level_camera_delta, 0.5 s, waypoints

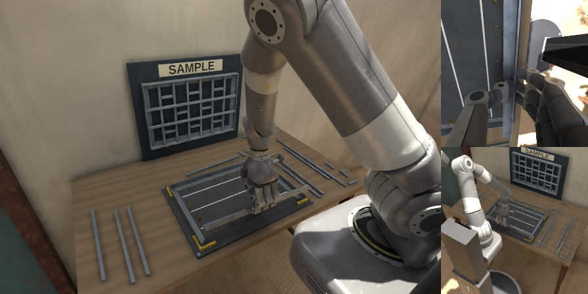R 148 579 574, 9 98 -15, 48 -17 -86, 0, tips 0 -11 175, 30 9 178, 0 9 178, -30 9 177. Base. Camera 680, 2 53 85, 100 -3 0

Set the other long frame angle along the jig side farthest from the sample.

R501519497501499499500t500524487i500487494m500487494r500490496 B500500499
